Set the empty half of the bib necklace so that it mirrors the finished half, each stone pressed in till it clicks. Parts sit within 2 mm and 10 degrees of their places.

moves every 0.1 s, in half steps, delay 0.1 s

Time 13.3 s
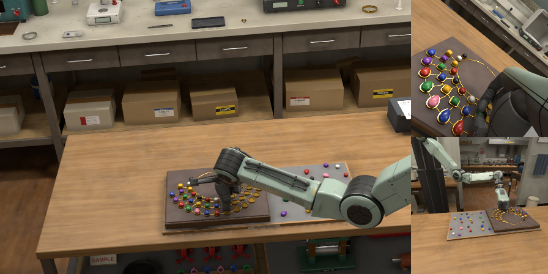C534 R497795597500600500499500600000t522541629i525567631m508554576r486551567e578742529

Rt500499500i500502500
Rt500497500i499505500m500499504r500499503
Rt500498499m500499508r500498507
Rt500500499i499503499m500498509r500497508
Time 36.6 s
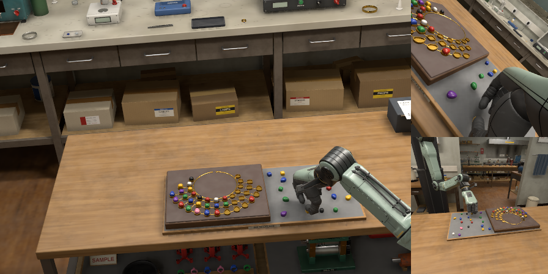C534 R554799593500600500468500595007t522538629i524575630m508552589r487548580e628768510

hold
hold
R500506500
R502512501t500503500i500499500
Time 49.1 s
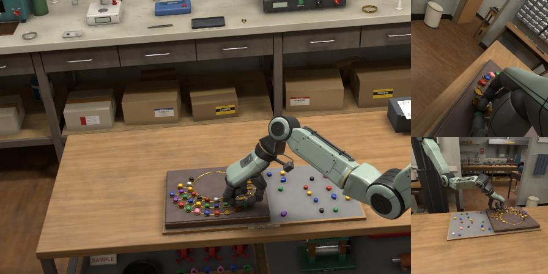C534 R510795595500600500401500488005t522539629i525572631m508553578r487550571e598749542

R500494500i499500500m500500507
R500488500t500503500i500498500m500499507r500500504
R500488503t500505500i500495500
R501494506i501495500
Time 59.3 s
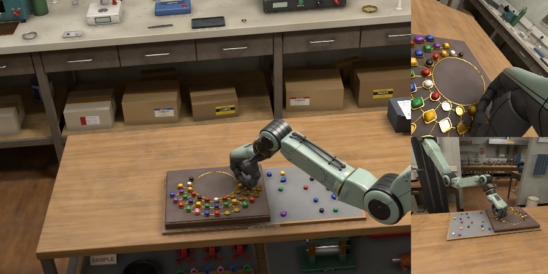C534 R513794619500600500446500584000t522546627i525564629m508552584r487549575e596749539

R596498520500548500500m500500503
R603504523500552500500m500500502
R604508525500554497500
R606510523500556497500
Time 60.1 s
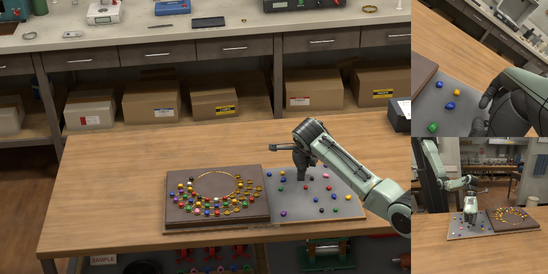C534 R558796629499600500521500598008t523537629i524576631m508552590r487548580e609757534

R572512516498540499500
R559514513500532497500
R539514509500520497500
R523514504500512497500
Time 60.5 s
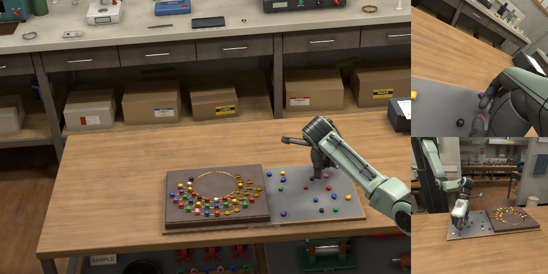C534 R572799632499600500547500588008t523537629i524576631m508552590r487548580e613758535

R509508502
R502504501
R500500500
hold
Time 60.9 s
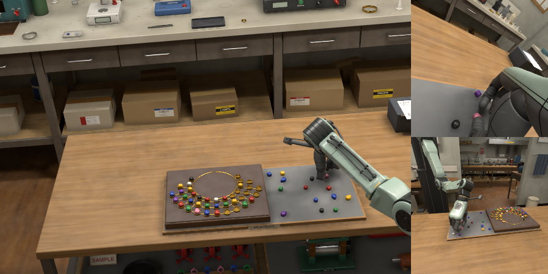C534 R574800632500600500550500587008t523537629i524576631m508552590r487548580e613758536

R500500500
R500506500
R500510500t500503500i500498500
R500510500t500506500i501495500
R500508500
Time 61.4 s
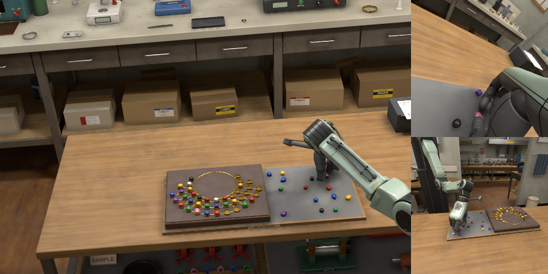C534 R574802632500600500550500587006t523538629i524575631m508552590r487548580e613758535

Ri501495500
Ri500495500
Rt500497500i500499500
Rt500501498i500497498m500500499r500500499
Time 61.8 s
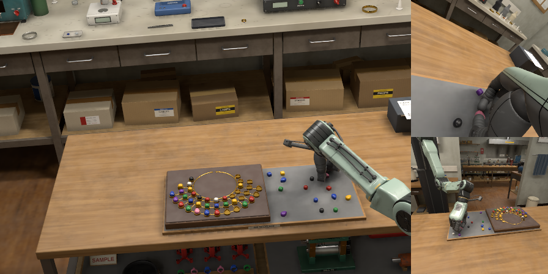C534 R574802632500600500550500587000t522542629i524570632m508552590r487548580e613758535

Rt501506496i501495496m500500496r500500496
Rt500508496i501492496
R493492496500494500500m500500496r500500496
R485482490500488500500t501509496i502491496m500500496r500500497
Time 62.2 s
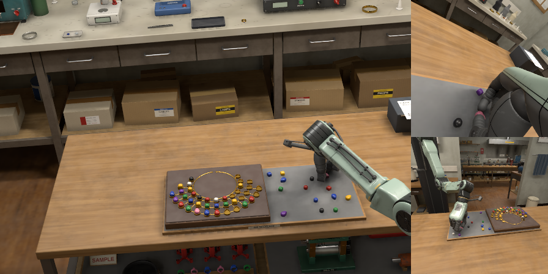C534 R574802632500600500549500587000t522541628i524569630m508552586r487548576e613758535

R470480483500474500500t502510496m500500496r500500497
R458482475500462500500t502509496m500500496r500500497
R446484468499450502500t501506498i501495498m500500496r500501497
R437486463499444502500i501494497m500500496r500501497
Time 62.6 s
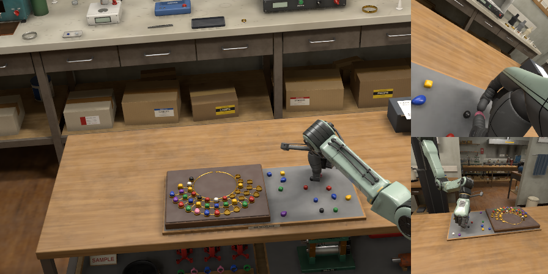C534 R567798628501600500528500596000t522541629i525569631m508552581r487548573e614759532

R434488461502440501500t501506497m500500496r500501497
R431488461502440501500t501507496i501493496m500501497r500501497
R432490459499440502500t501508496i501492496
R431490461499438502500t501509495i501491495m500501499r500501498
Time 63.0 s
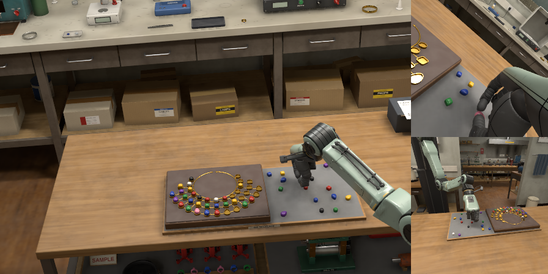C534 R552795619501600501482499598000t522541629i525569631m508553577r487550569e615762528

R433490462499438502500t501510495m500501499r500502499
R433490462499440502500
R431490461499440502500
R432490459499440502500
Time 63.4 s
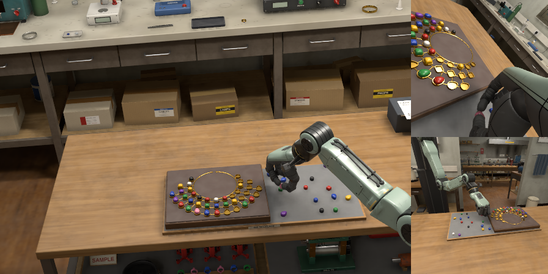C534 R537793611501600501440500580001t522541629i525569631m508554576r487552568e614761528

R432492459499438502500
R431492461497438503500
R431494461497440503500
R433494462499440502500
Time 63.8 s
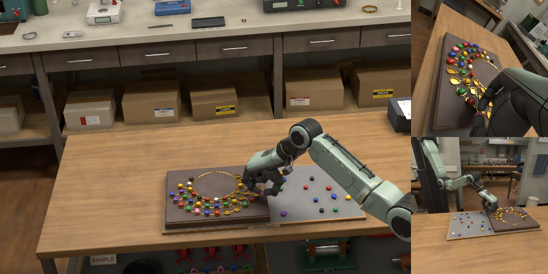C534 R522792602500600501410500544001t522541629i525569631m508554576r487552568e609758532

R439496464499444502500
R443496468497450500500
R453500472497458500500
R463504479499466502500
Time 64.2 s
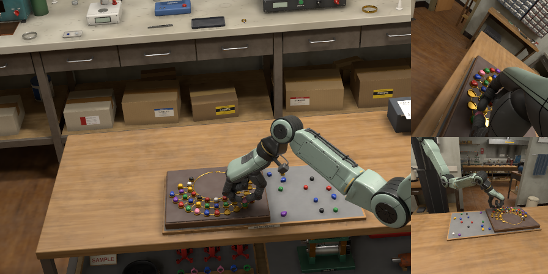C534 R508791594500600500400500505001t522541629i525569631m508554576r487552568e600752538

R476510485499478502500
R486512491499486502500
R495508496
hold
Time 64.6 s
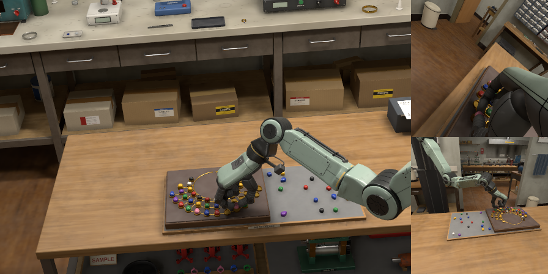C534 R504793591500600500401500489001t522541629i525569631m508554576r487552568e595748541

R500500500
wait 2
R502502501500506500500
R502504501500510500500
R502506501
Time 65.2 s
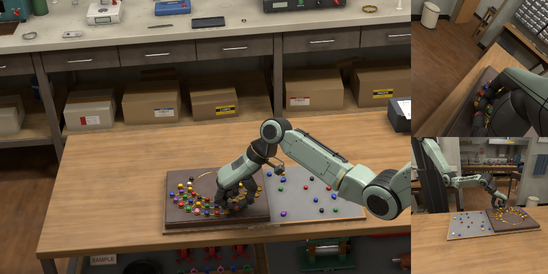C534 R504793591500600500400500491001t522541629i525569631m508554576r487552568e595748541

R500508500t502507496i501493496
Rt500503499i500497499
Rt500499500i500501500
hold
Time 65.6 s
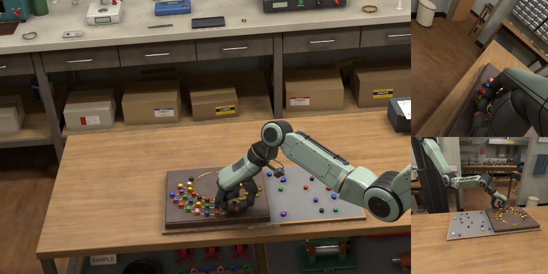C534 R504795591500600500400500494001t522541629i525569631m508554576r487552568e596749540

Rt500499500i500502500
Rt500498500i500503500m500499503r500499503
Rt500499500m500499507r500497507
Rr500497508
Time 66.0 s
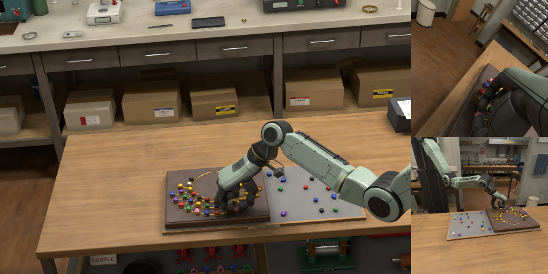C534 R504795591500600500400500494003t522540629i525571631m508554576r487552568e596749540

Rt500501500i499501500m500500507r500498508
R500492500m500500507
R502486501t500503500i500498500m500499507r500500504
R502488504t500505500i501494500
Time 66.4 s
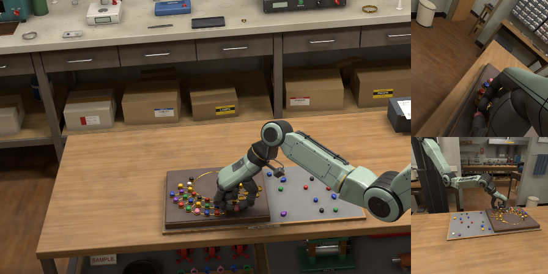C534 R504794591500600500400500494004t522540629i524573631m508553585r487548578e596749540

R501496506
R499500507t500504500i500494500
Rt500503500i500494500
R500504503t500503500
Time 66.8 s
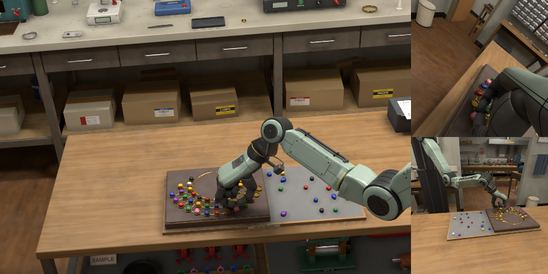C534 R504793592500600500400500494000t522545629i525567631m508552590r487549580e595748541

R500506500t500504499
R501510498t500500499i500498499
R501514498t501502498i501497498m500500498r500500498
R503518500m500500496r500500496
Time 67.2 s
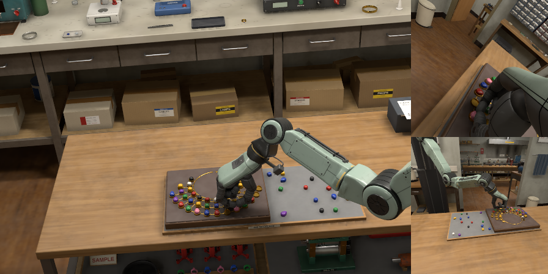C534 R504794593499600500400499494000t522547629i525563631m508552590r487549580e595748541

R504522498t501505498i501495498
R504528498t501509496i501492496m500500496r500500496
R504532498t501509497m500500496r500500497
R504530498500500497500m500500496r500500497
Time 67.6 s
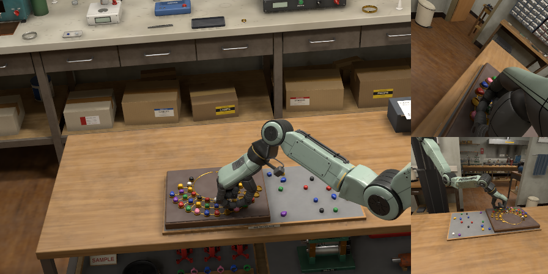C534 R503795593499600500400499494000t522547627i525562629m508552586r487549576e595748541

Rm500500496r500500497
Rm500500496r500501497
Rm500500496r500501497
R507526498r500500497
